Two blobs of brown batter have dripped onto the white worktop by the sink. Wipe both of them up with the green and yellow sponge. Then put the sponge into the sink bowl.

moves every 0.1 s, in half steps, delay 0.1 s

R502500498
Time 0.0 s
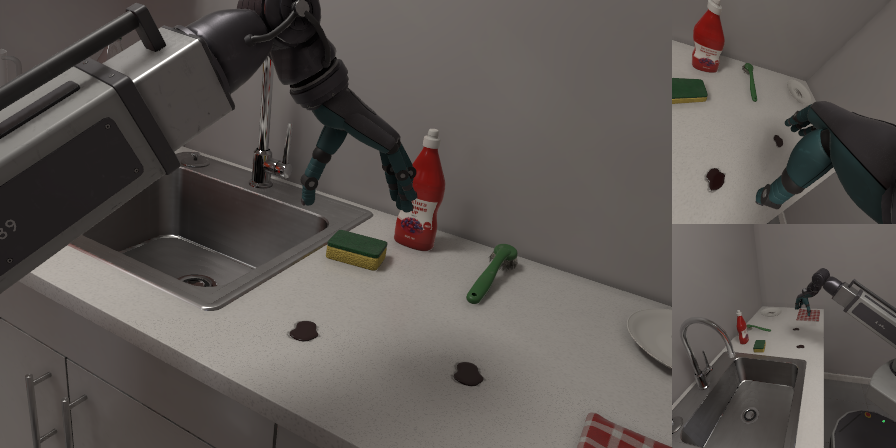C524 R511560420500600500597500523093t515490622i521603619m504605623r487605619l472601598e468522395

R504504508500496500500t500504500i500497501m500496500r500496500l500498501
R506510522500490500500t500505500i500496501m500495500r500495500l500497502
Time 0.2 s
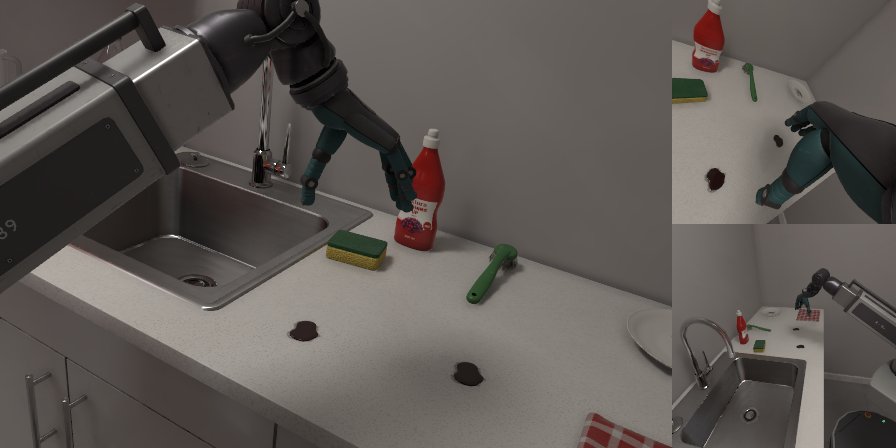C524 R511560420501600500597499524093t515491622i521603619m504604623r487604620l472601599e468523395

R508520548500480500500i500496501m500495500
R511532576500468500500t500503500m500496500r500497500
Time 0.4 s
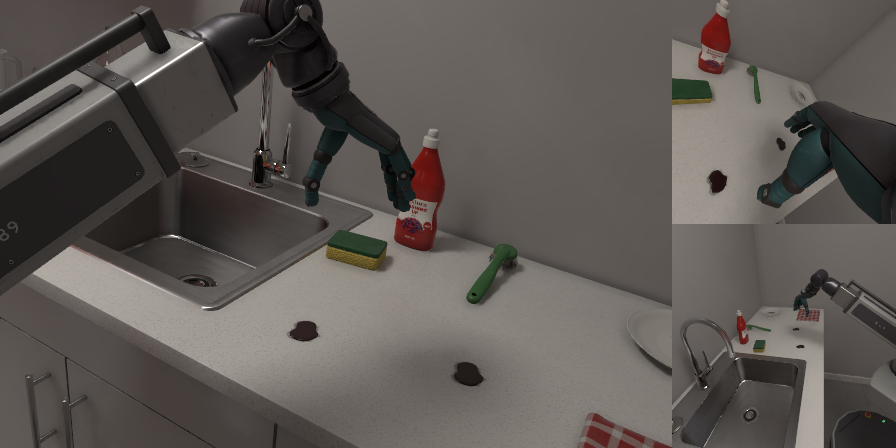C524 R511562425501600500595499531090t515495622i521600620m504600623r488601620l472599600e470524398

R513540596500460502500t500502500l500498501
R515544602502458502500
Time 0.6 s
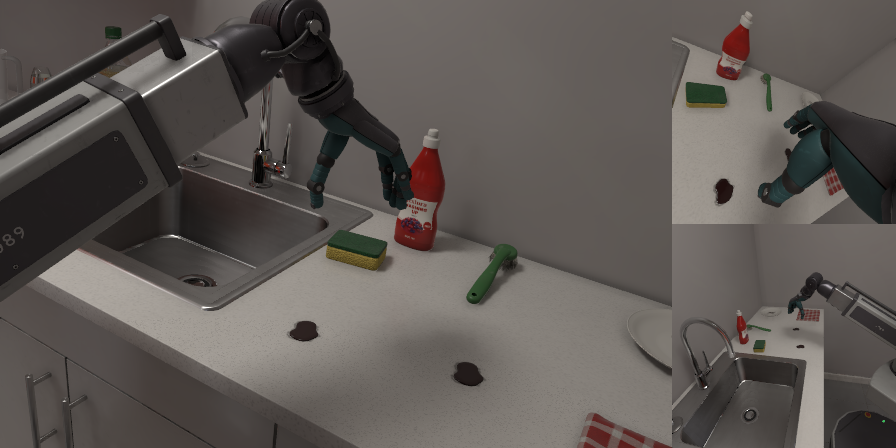C524 R512566435500600499590500544088t515496622i521599620m504598623r488599620l472598600e473527404

R515544602502456500500i500499501
R515544602502456500500t500501500i500498501m500499500r500499500
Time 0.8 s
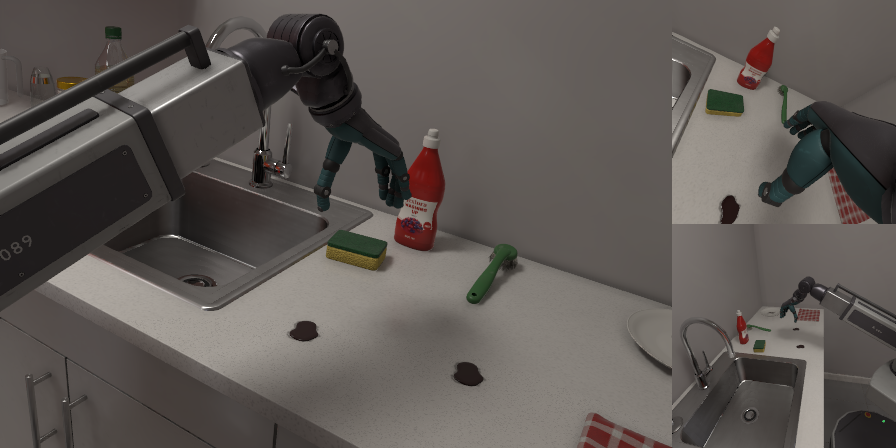C524 R514571446500600499582500558087t515496622i521599620m504598623r488599620l472597601e477530411

R515542604502456500500i500499501m500499500
R515544604502456500500m500501500
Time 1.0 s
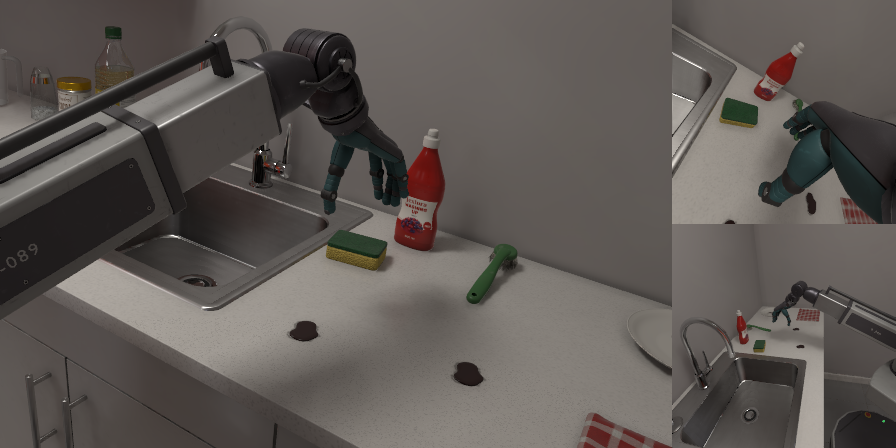C524 R515575458500600499571500570086t515497622i521597621m504598623r488598620l472597601e482534419

R515544604502456500500m500501500
R515544602502456502500r500501500
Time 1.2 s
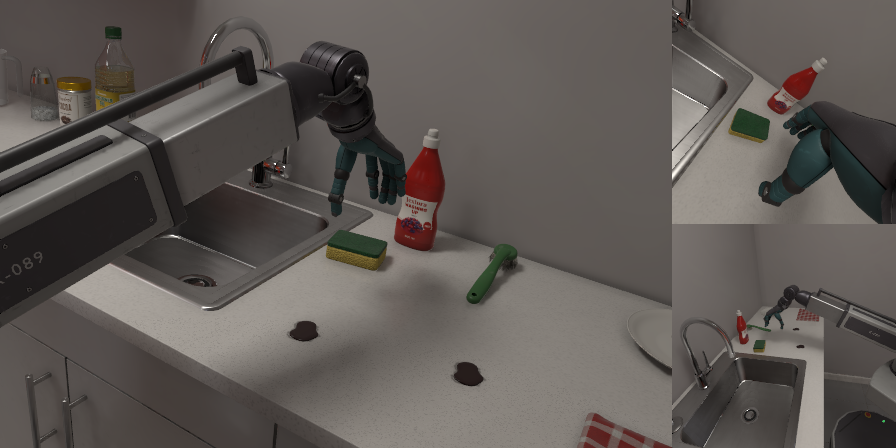C524 R517580469500600499559501581086t515497622i521598621m504598623r488598620l472597601e487537427

R513544594502460502500
R511548580502468500500
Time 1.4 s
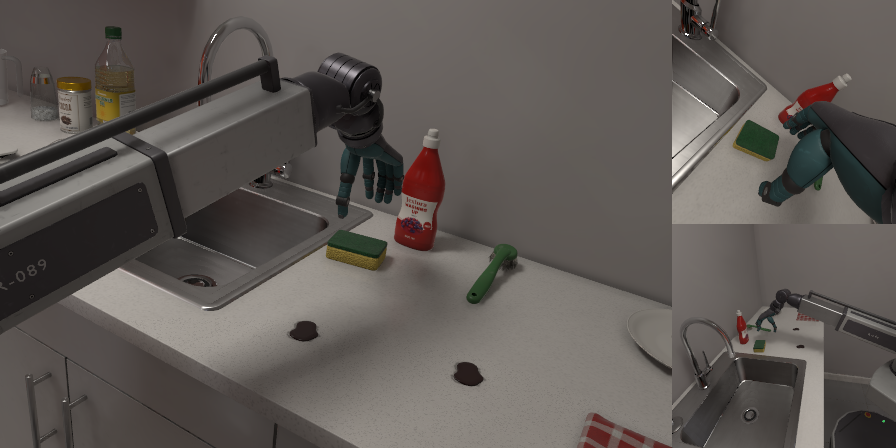C524 R518585479500600499546501589086t515497622i521598621m504598623r488599620l472597601e493541435

R508546554502478500500
R504542526502488500500
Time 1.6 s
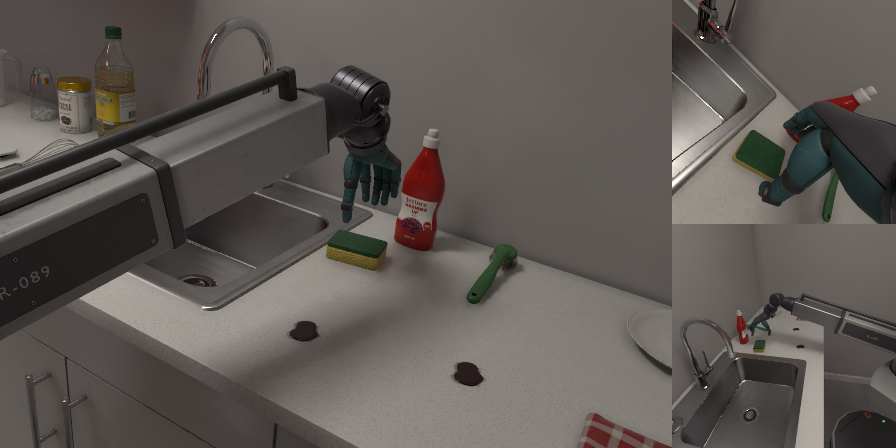C524 R519589485500600499539501592086t515497622i521598621m504598623r488599620l472597601e494543438

R502530508
hold
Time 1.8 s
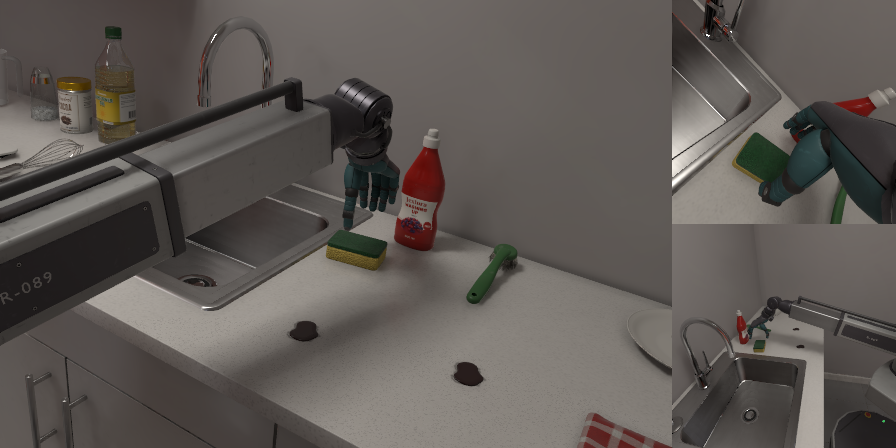C524 R519594487500600499536501593086t515497622i521598621m504598623r488599620l472597601e496548441

hold
hold
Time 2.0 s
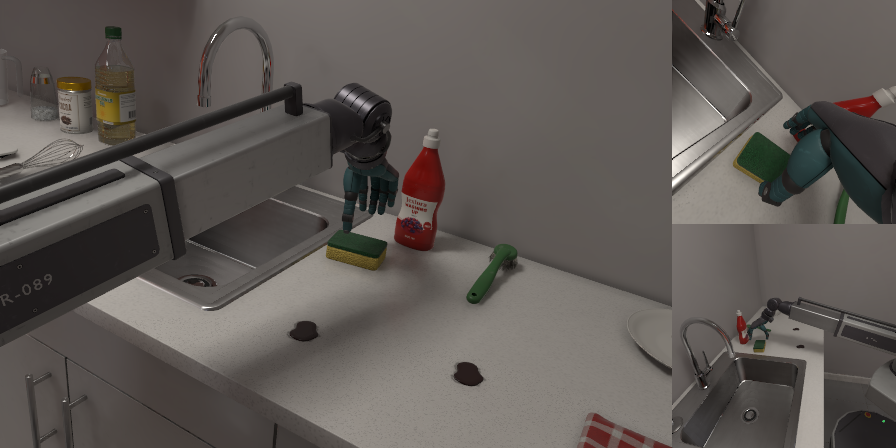C524 R519594487500600499536500593086t515497622i521598621m504598623r488599620l472597601e496549441

hold
hold
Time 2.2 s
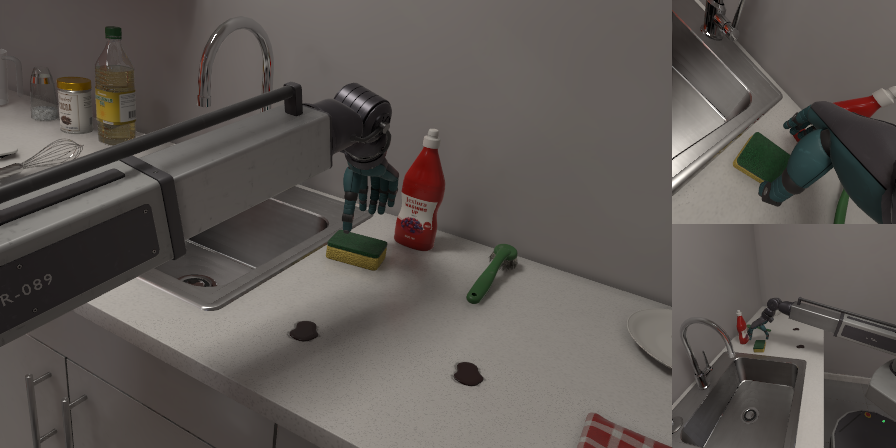C524 R519594487500600500536500593086t515497622i521598621m504598623r488599620l472597601e496549441

R504498496
hold
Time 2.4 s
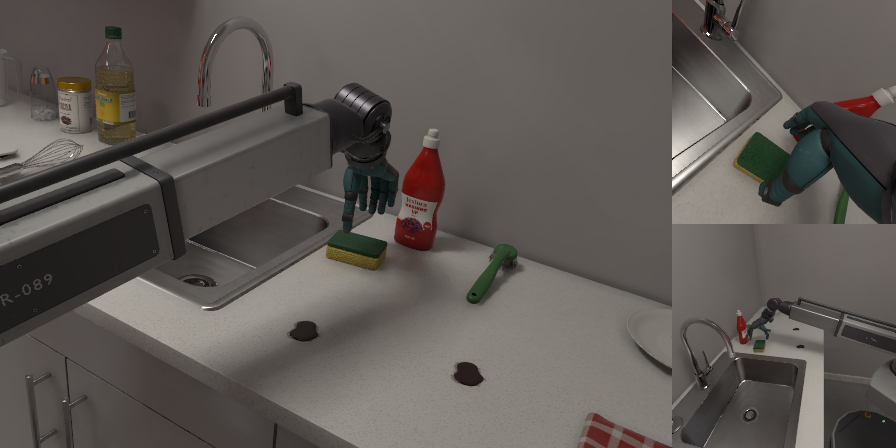C524 R519594487500600500536500593086t515497622i521598621m504598623r488599620l472597601e496549441

hold
R502502500
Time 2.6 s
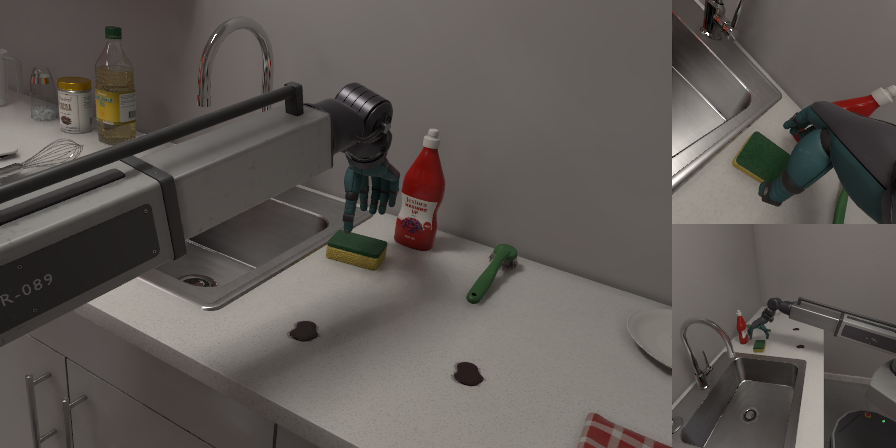C524 R519594487500600500536500593086t515497622i521598621m504598623r488599620l472597601e496548441

R502516502
R504534504
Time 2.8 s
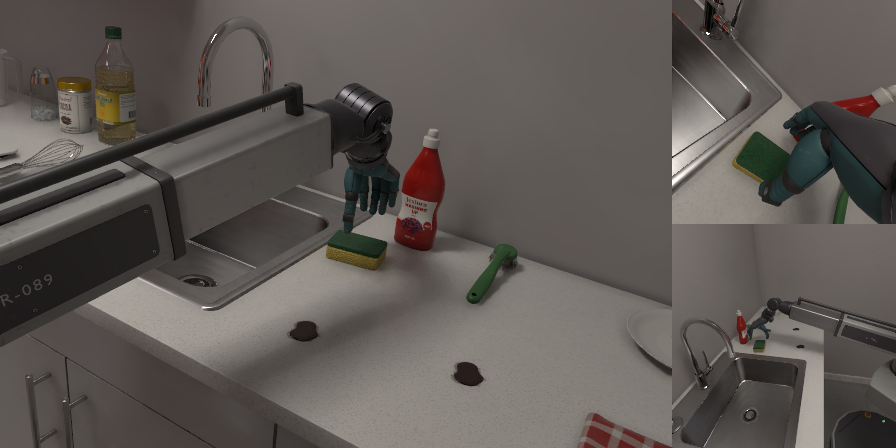C524 R519594487500600500536500593086t515497622i521598621m504598623r488599620l472597601e496549441

R504552502
R504562502t500501500i500498500m500498500r500499500l500501500
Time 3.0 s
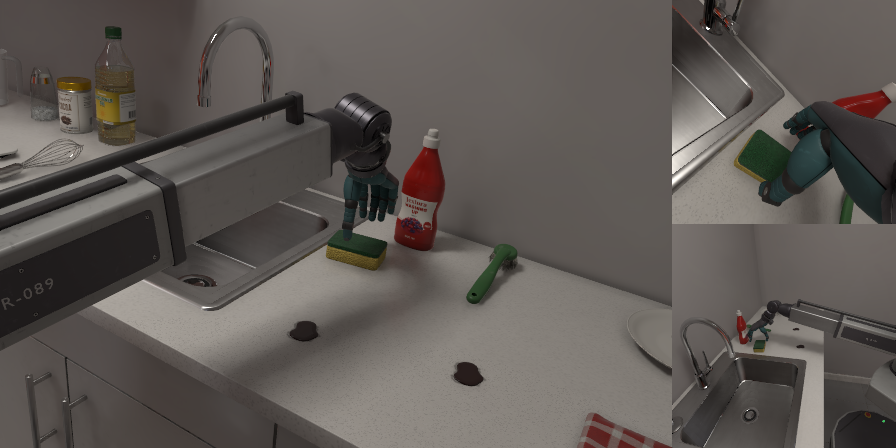C524 R520601488500600500536500593086t515497622i521598621m504598623r488599620l472597601e497554442

R502554500t500505500i500495501m500495500r500496500l500498501
R502536500t500508500i500492502m500492500r500492500l501495502
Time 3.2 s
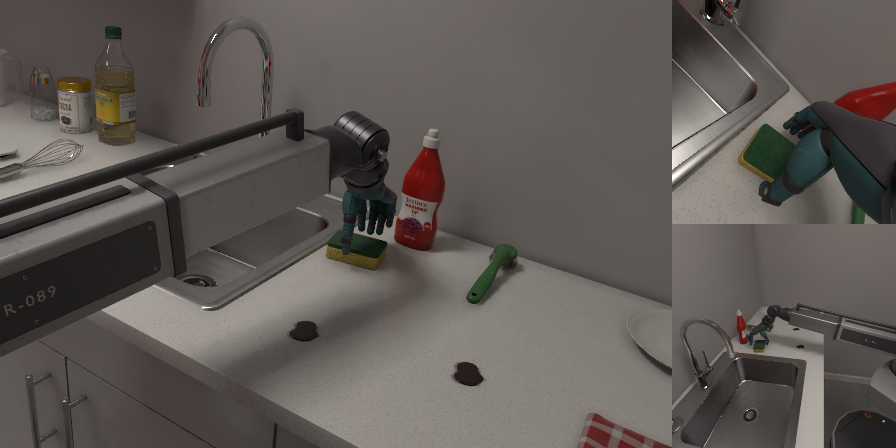C524 R520607488500600499536500593082t515499622i521595621m504596623r488597620l472597601e497560442

R502518498t500511500i500492502m500490500r500490500l501493503
Rt500511500i500491501m500489500r500489500l500492503
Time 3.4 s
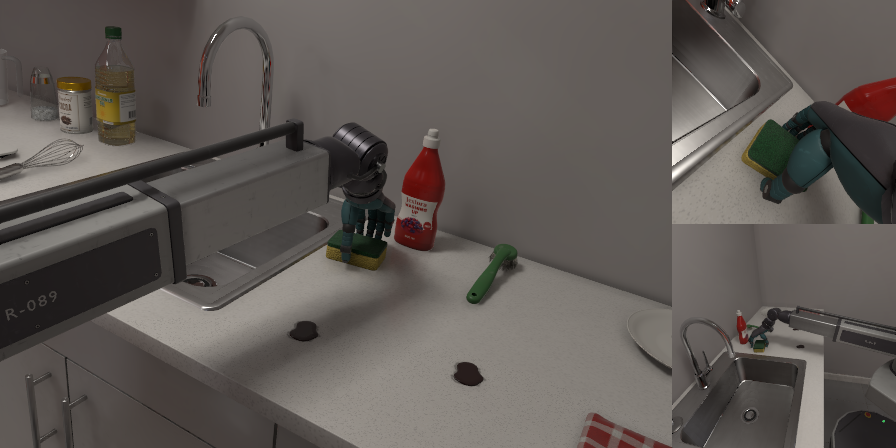C524 R520609488500600500536500593071t515505622i521590623m504590623r488591620l472592603e497562442

Rt500509500m500490500r500489500l500493503
Rt500507500i500496500m500495500r500496500l500492502
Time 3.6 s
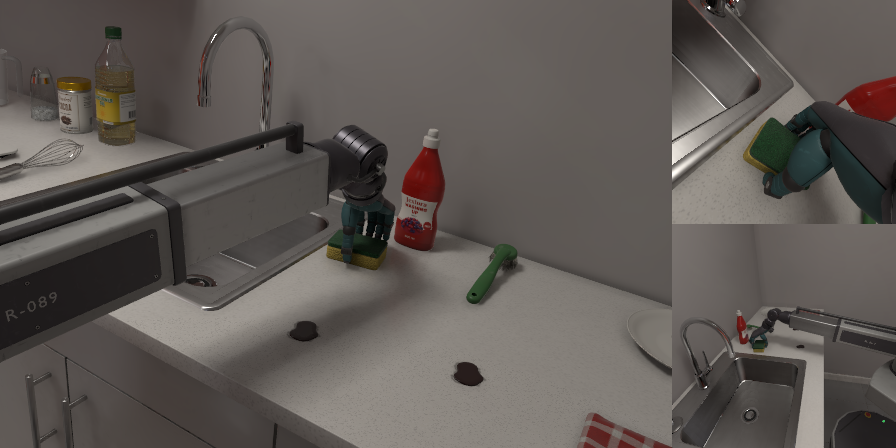C524 R520609488500600500536500593062t515509622i521586623m504585623r488586620l472589604e497562442

Ri500495500m500496500r500496500l500498501
Rt500498500i500498500m500498500r500495500l500497501
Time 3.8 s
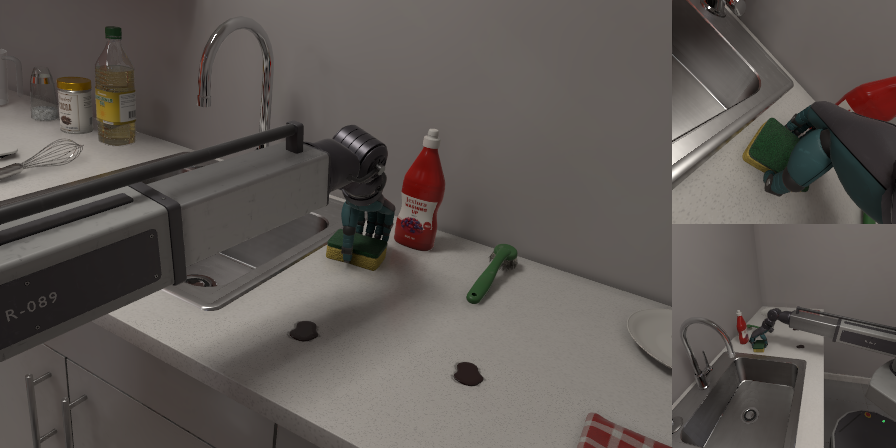C524 R520609488500600500536500593057t515511622i521584623m504583623r488583620l472584606e497562442

Rt500504499i500495500m500496499r500493500l500495501
Rt500511499i500492500m500494499r500493500l501493502
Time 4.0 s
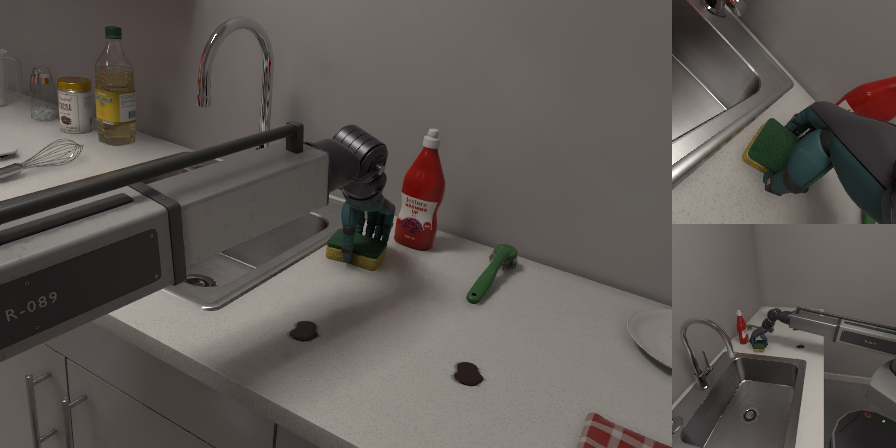C524 R520609488500600500536500593058t516509622i521582623m504581623r488580620l472582606e497562442

Rt500513499i500491500l500494501
Rt500512499i500492500m500494500r500495499l500496501
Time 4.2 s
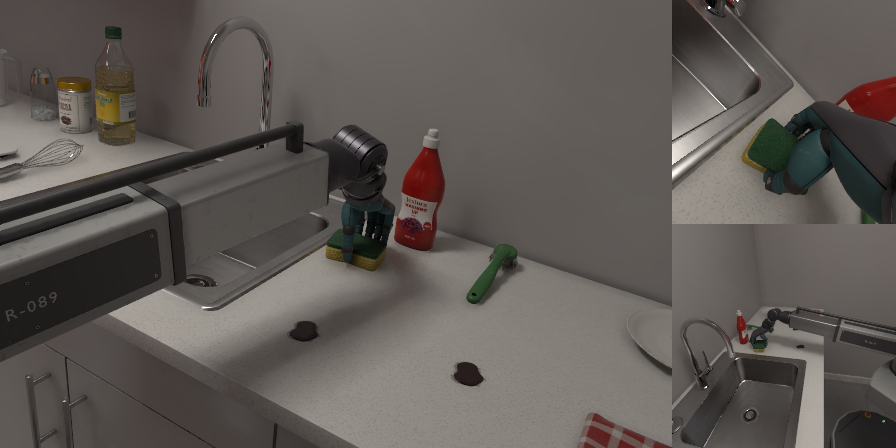C524 R520609488500600500536500593053t516512622i521579623m504579622r487578620l472579607e497562442

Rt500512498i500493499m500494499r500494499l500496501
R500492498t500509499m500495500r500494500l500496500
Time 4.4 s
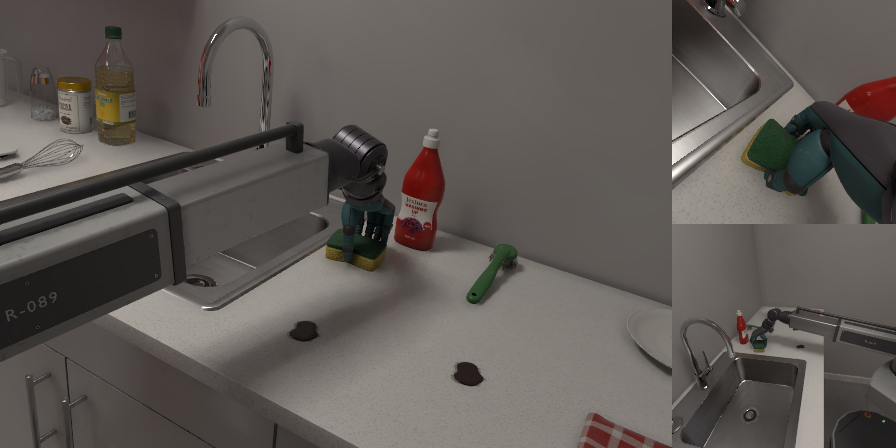C524 R520609488500600500536500593047t516515622i521576623m504576623r487576619l472576608e497562442

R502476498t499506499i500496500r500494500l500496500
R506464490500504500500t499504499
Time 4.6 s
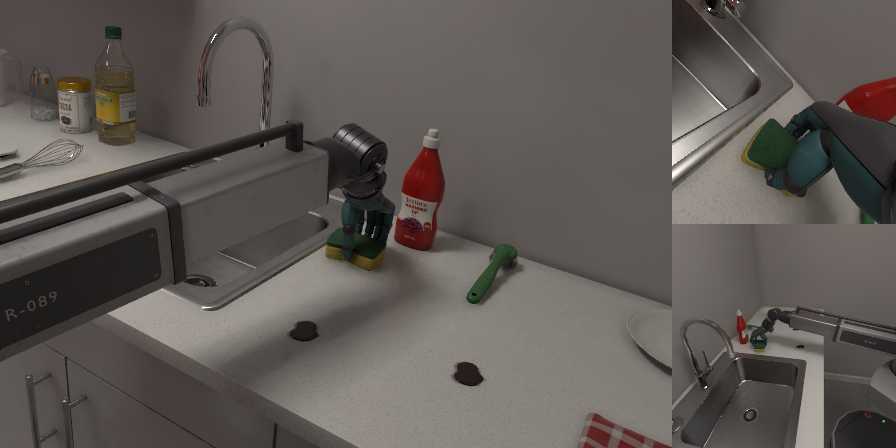C524 R520607488500600500536500593046t516514622i521575623m504575623r487573620l472573608e497560442

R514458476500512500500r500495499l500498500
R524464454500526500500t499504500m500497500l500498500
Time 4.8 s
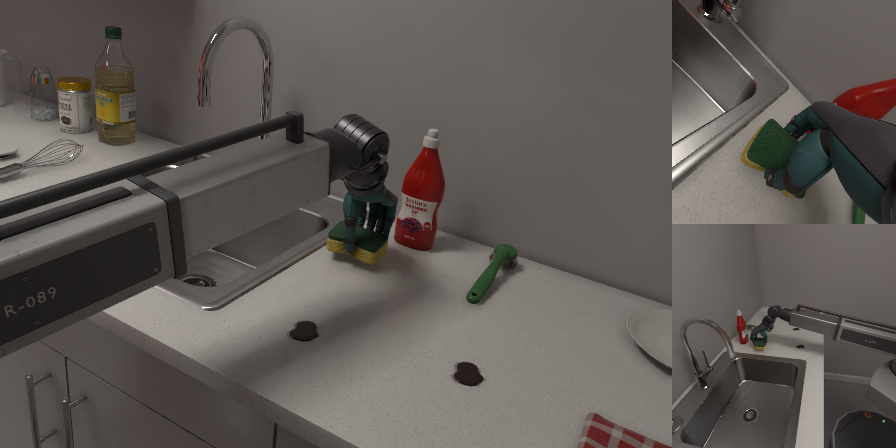C524 R521603486500600500540500592046t516515622i521576623m504575623r487572620l472572608e497556440

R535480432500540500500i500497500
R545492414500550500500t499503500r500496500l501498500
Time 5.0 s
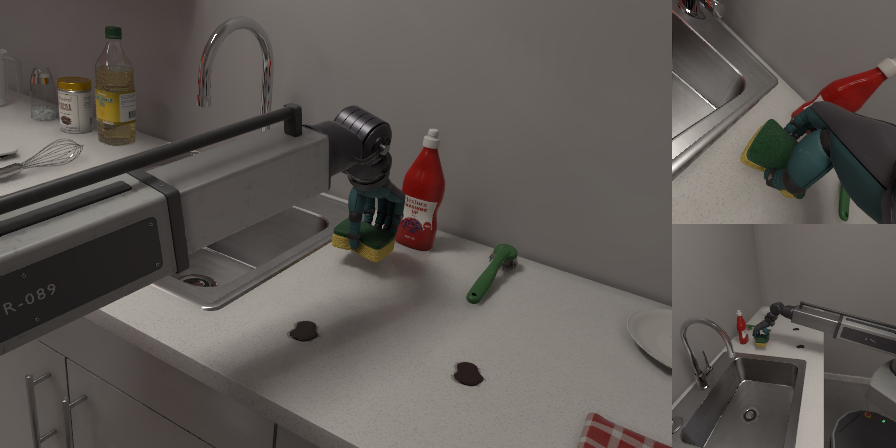C524 R524600479500600500553500585047t516513623i521575623m504574623r487572620l472571608e496554435

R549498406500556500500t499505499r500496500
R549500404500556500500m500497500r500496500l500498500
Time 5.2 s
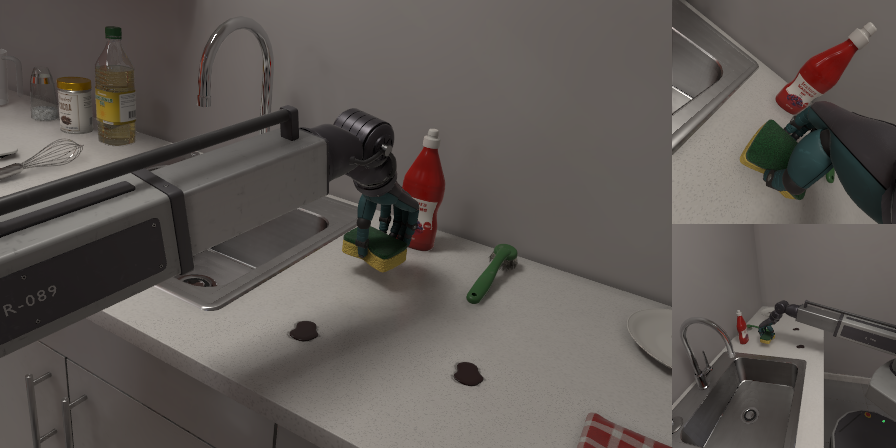C524 R529600469500600500569500573048t516512623i521575623m504574623r487571620l472570608e496554428

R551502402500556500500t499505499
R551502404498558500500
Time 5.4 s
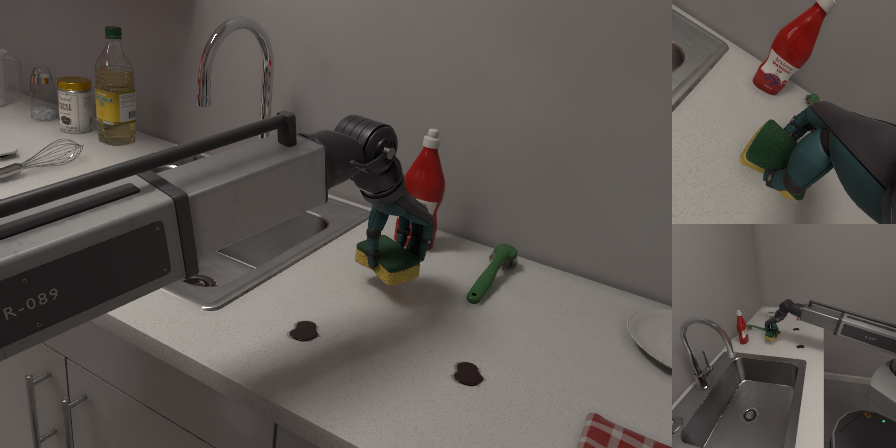C524 R534600459499600501582500557047t516513623i521575623m504573624r487570620l472569608e496554422

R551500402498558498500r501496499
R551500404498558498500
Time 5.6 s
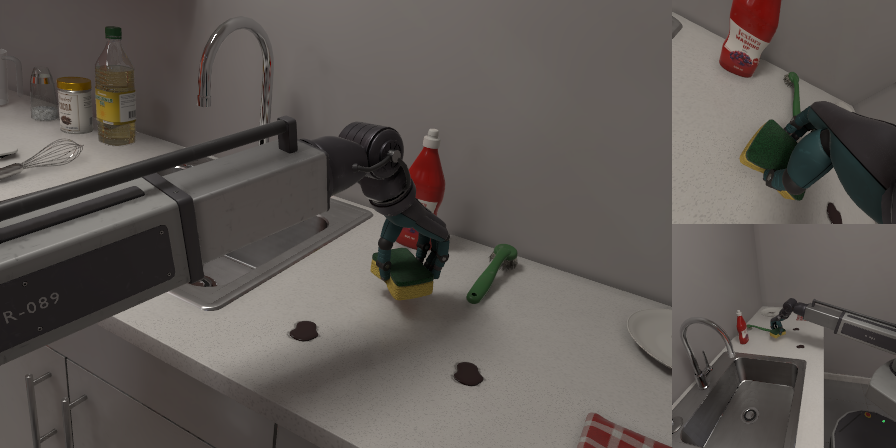C524 R538600451499600501590500543047t517513623i521575623m504573624r487570620l472569608e497554420

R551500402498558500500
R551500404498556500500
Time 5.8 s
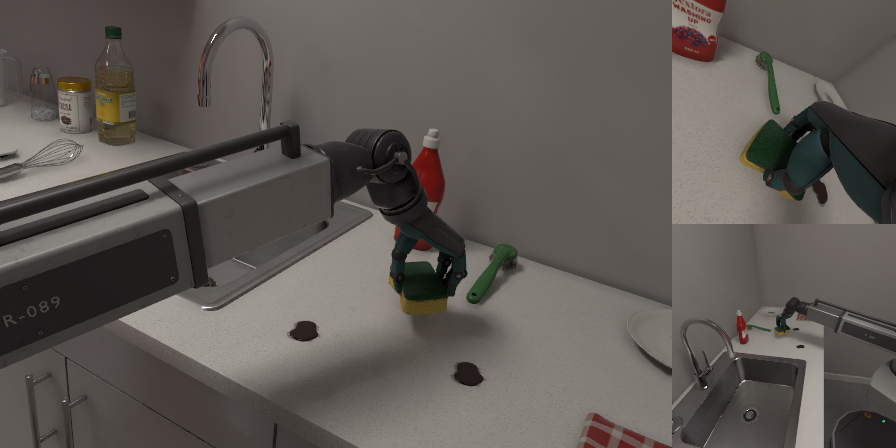C524 R545600438500600501598500518047t517513623i521575623m504573624r487569620l472569608e499554413

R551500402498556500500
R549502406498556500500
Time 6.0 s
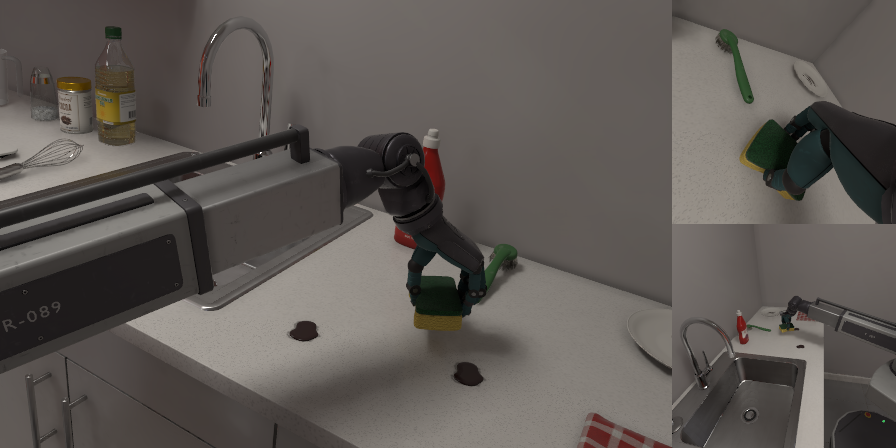C524 R549600431500600501600500503047t517513623i521575623m504573624r488569620l472569608e501554411

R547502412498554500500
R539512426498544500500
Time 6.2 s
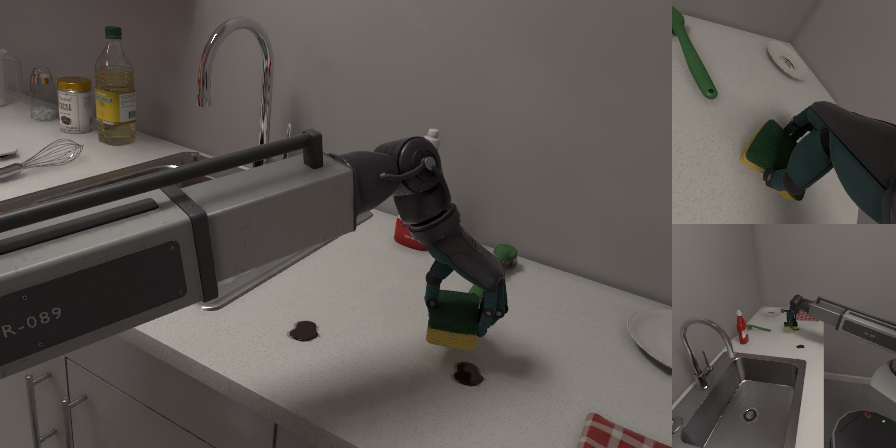C524 R555600419499600501597501478047t517513623i521575623m504573624r488569620l472569608e507554406

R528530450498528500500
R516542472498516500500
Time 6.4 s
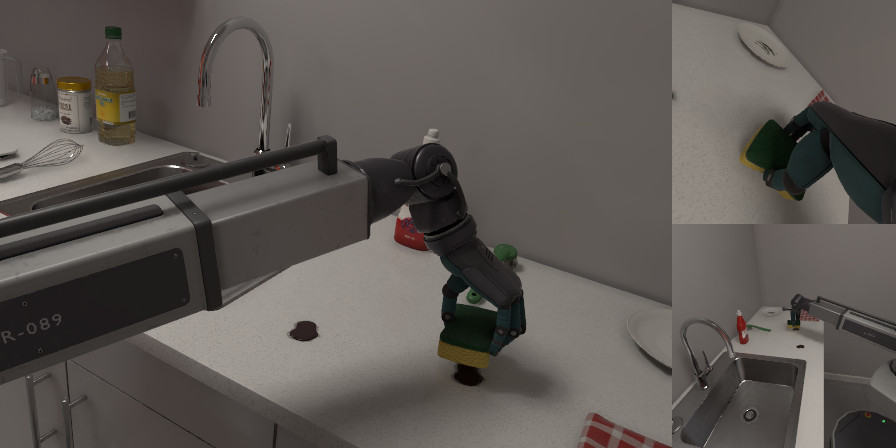C524 R558603413499600501594501467047t517513623i521575623m504573624r488569620l472569608e510557404

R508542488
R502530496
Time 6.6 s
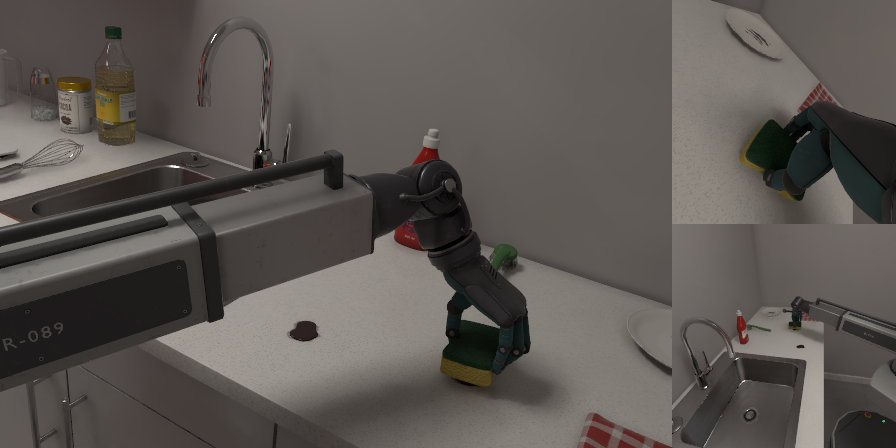C524 R558608412500600501593501464047t517513623i521575623m504573624r488569620l472569608e510561404

hold
hold
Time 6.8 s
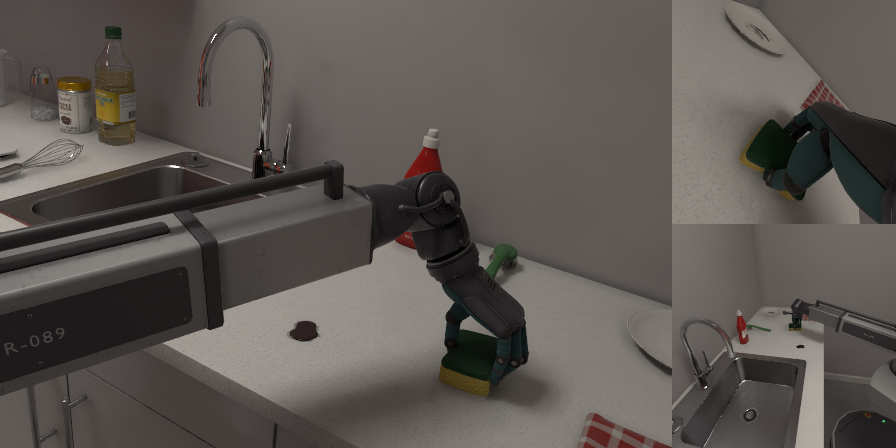C524 R558610411500600500593501464047t517513623i521575623m504573624r488569620l472569608e510562404

R502500498
hold
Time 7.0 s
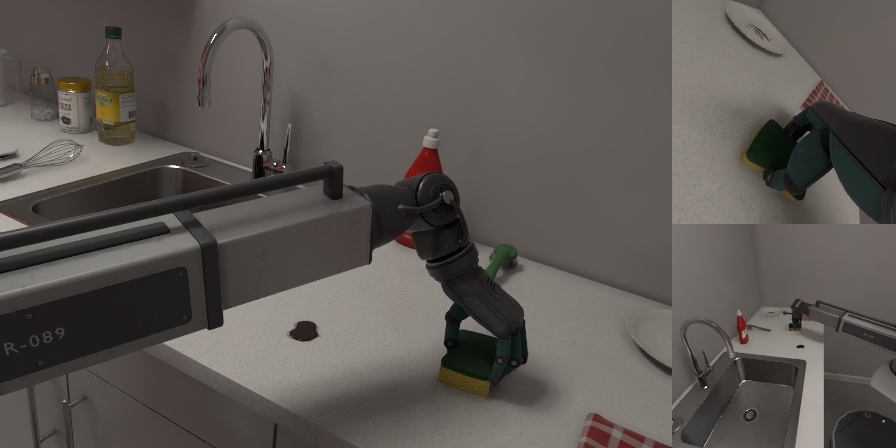C524 R558609411500600500593500464047t517513623i521575623m504573624r488569620l472569608e510562404

hold
hold
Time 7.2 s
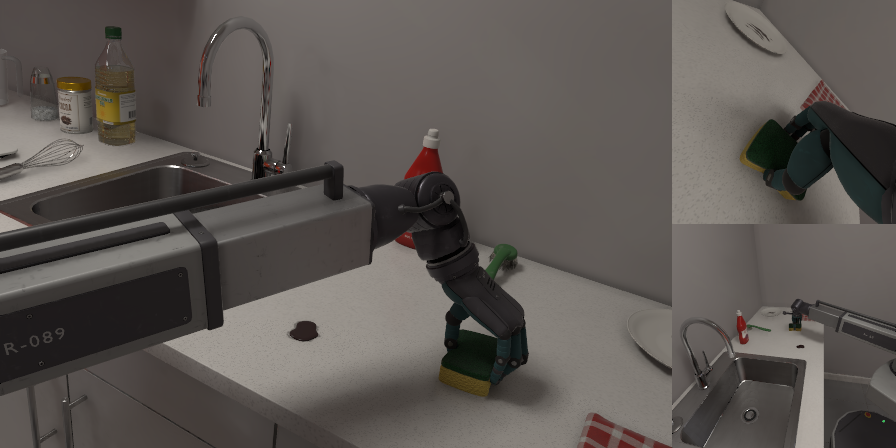C524 R558610411500600500593500464047t517513623i521575623m504573624r488569620l472569608e510562404

hold
hold
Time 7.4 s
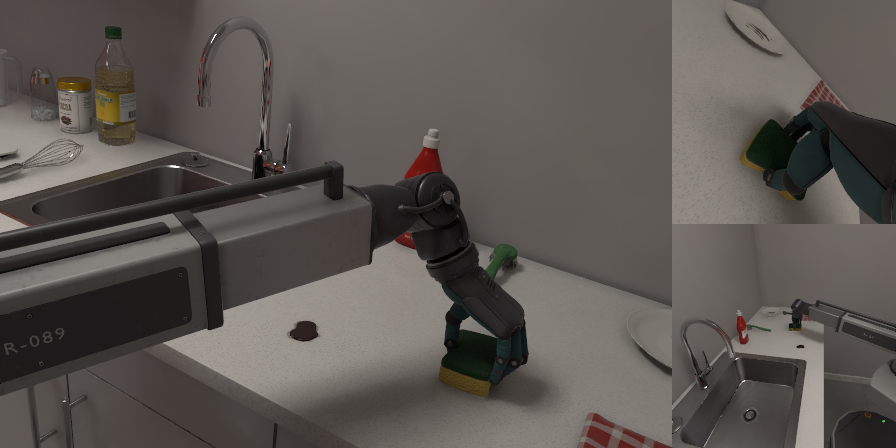C524 R558610411500600500593500464047t517513623i521575623m504573624r488569620l472569608e510562404

R506502508
R508502516
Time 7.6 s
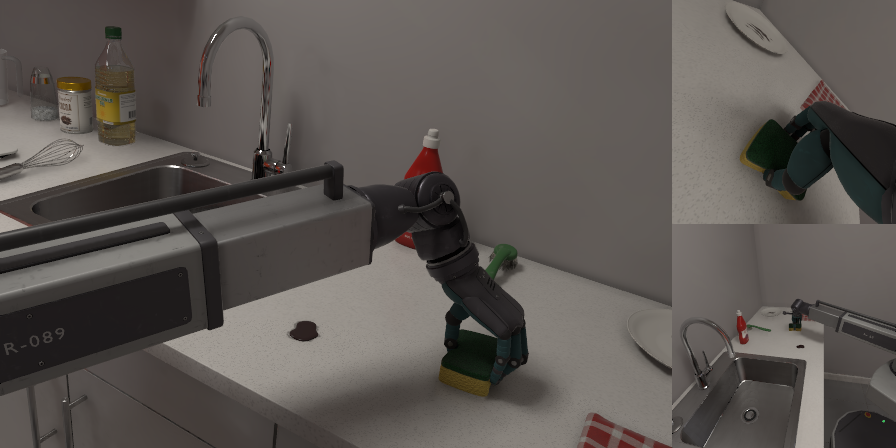C524 R559610412500600500593500464047t517513623i521575623m504573624r488569620l472569608e511562405

hold
R500504496
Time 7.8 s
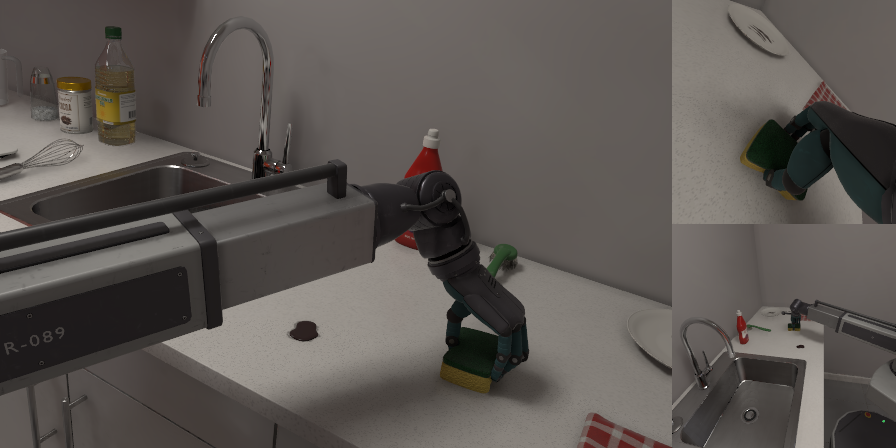C524 R559610414500600500593500464047t517513623i521575623m504573624r488569620l472569608e511562406

R494504480
R490504470
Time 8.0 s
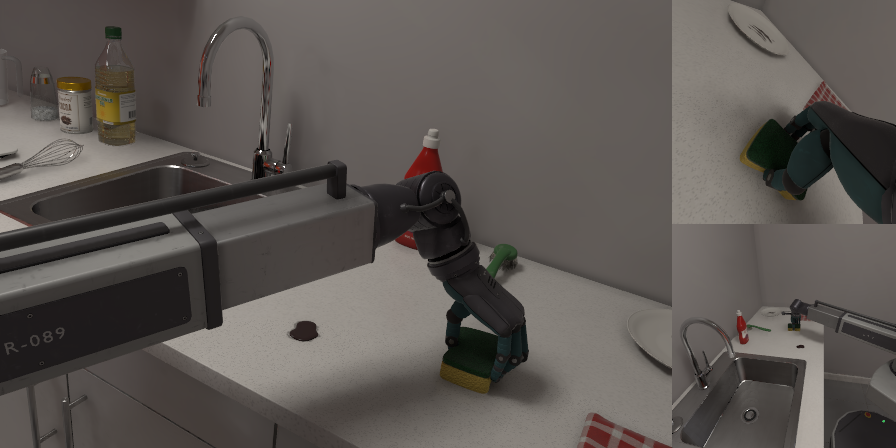C524 R559610412500600500593500464047t517513623i521575623m504573624r488569620l472569608e511563405

R492504472
R496504482
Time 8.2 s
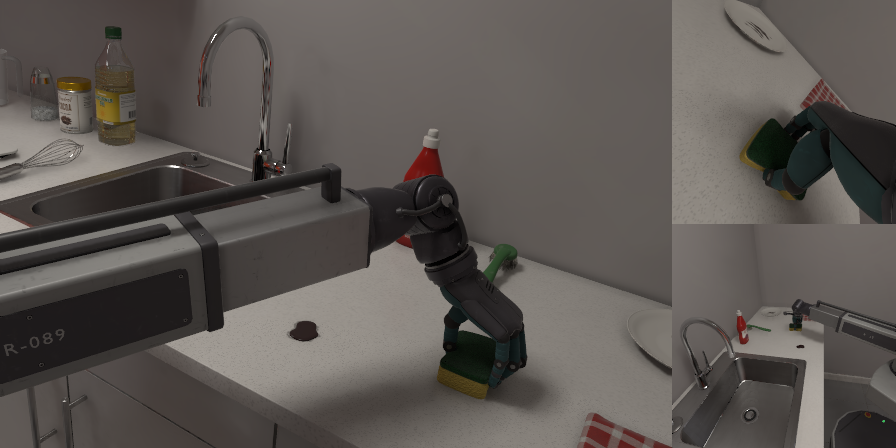C524 R557610409500600500593500464046t518513623i521575623m504573624r488569620l472569608e509563402

R504504502
R510504520
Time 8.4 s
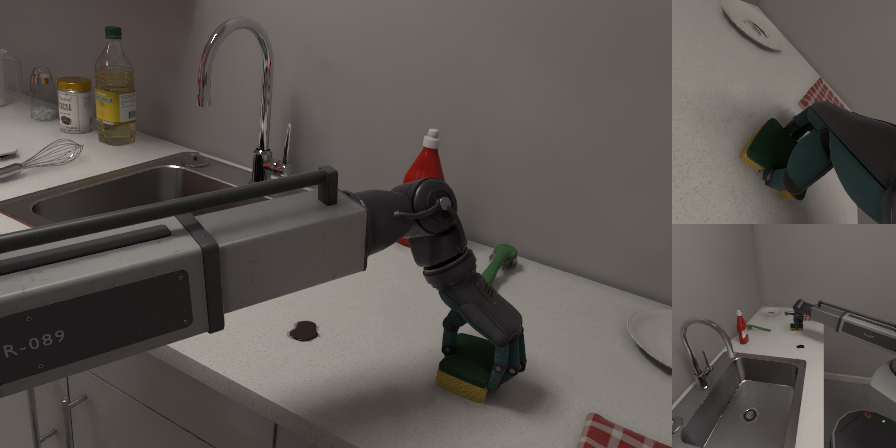C524 R557610409500600500593501464046t517513623i521575623m504573624r488569620l472569608e509563402

R514504532
R516504532
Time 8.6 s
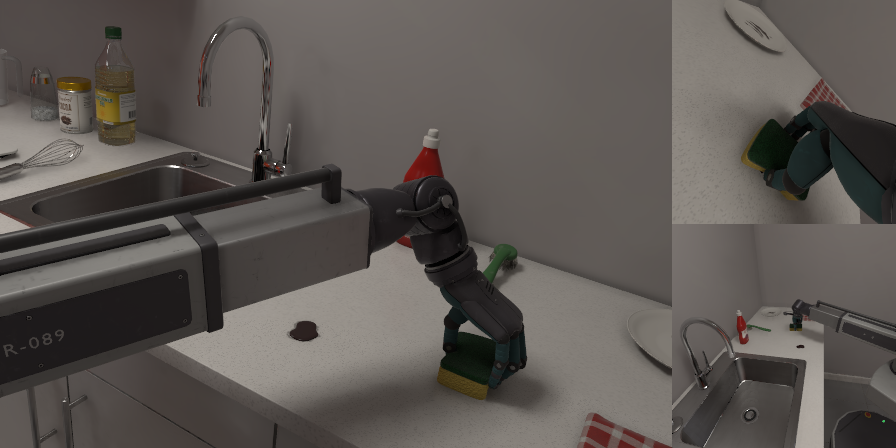C524 R558610411499600500593501464046t516513623i521575623m504573624r488569620l472569608e510563403

hold
R500502498
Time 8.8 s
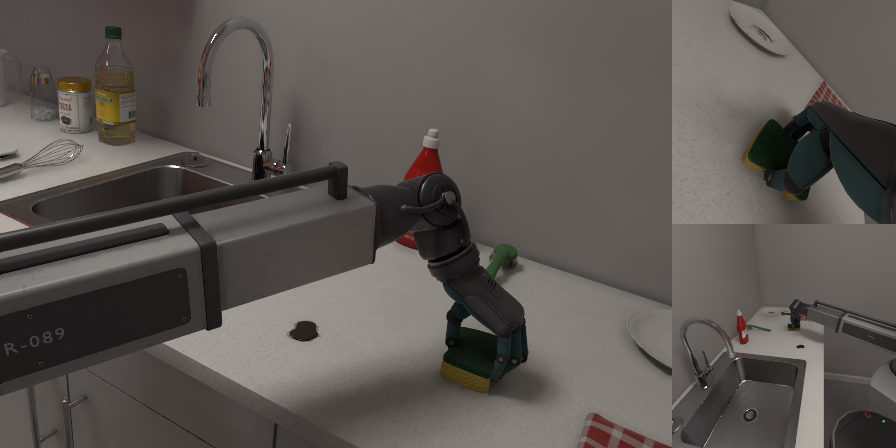C524 R560611414499600500593501464046t516513623i521575623m504573624r488569620l472569608e512563407

R492502474
R486504460
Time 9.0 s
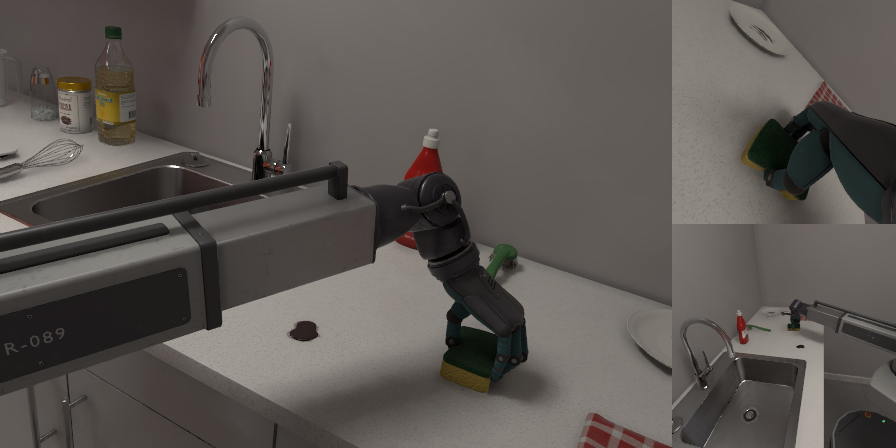C524 R559610412500600500593500464046t517513623i521575623m504573624r488569620l472569608e511563405

R488502462
R494502476
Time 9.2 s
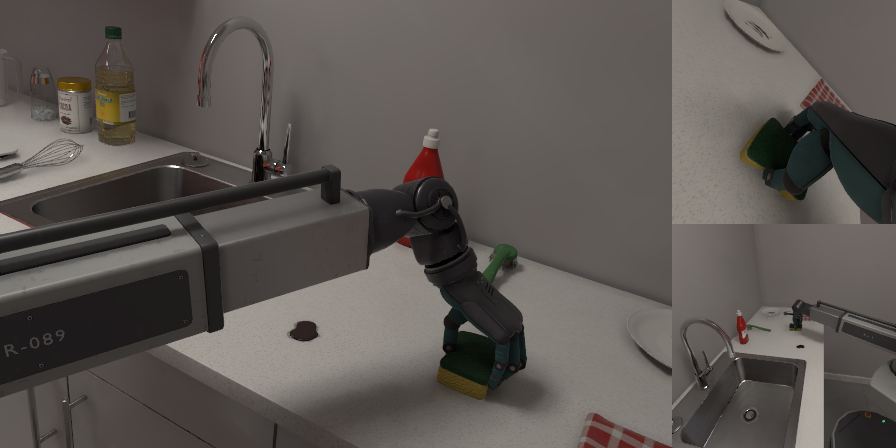C524 R557611409500600500593500464046t518513623i521575623m504573624r488569620l472569608e510563403

R504504504
R514504528
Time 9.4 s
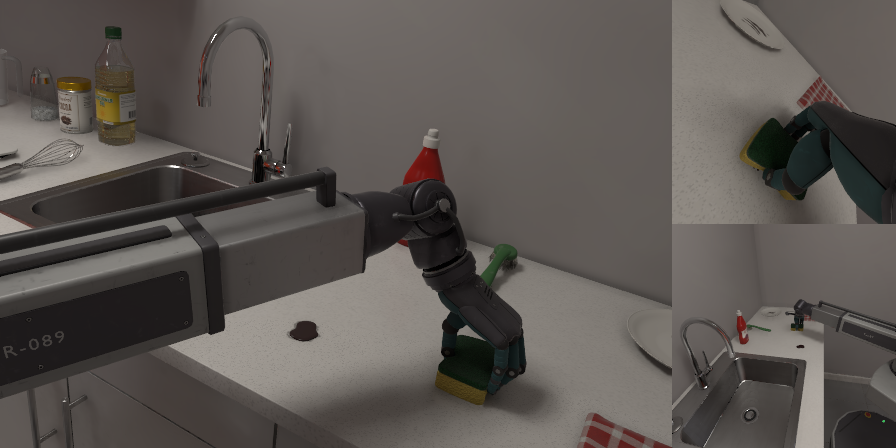C524 R557611408500600500593500464046t517513623i521575623m504573624r488569620l472569608e509563401

R518502542
R518502544
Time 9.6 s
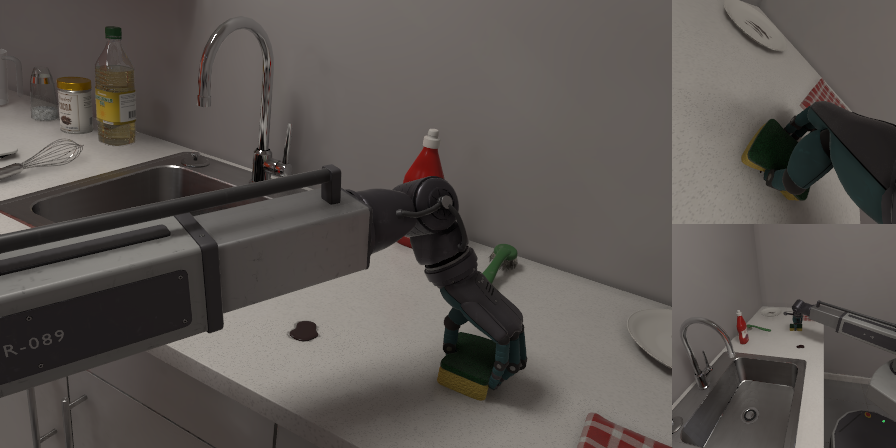C524 R559610412499600500593501464046t516513623i521575623m504573624r488569620l472569608e511563405

R510504524
R500504496
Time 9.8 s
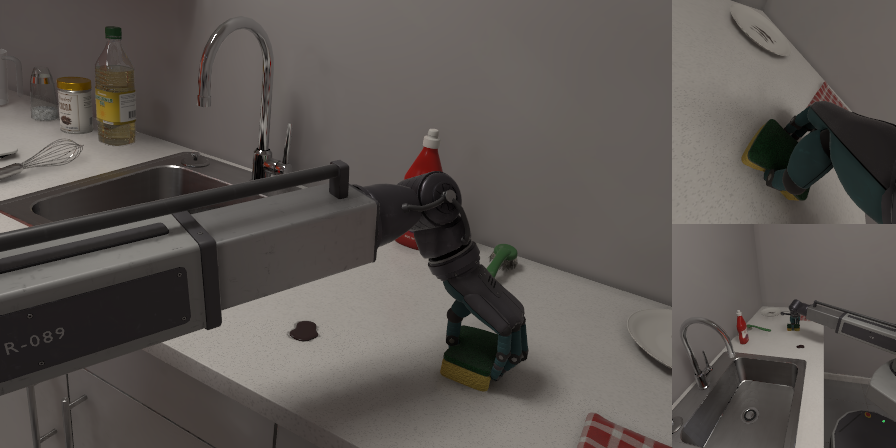C524 R560610415499600500593500464046t516513623i521575623m504573624r488569620l472569608e512563407

R490502466
R484502448
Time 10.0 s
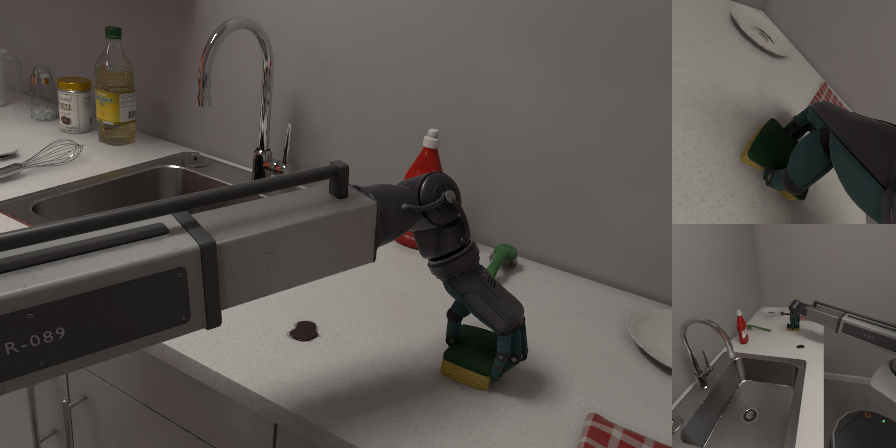C524 R559610413500600500593500464046t518513623i521575623m504573624r488569620l472569608e511563405

R484502452
R492502470
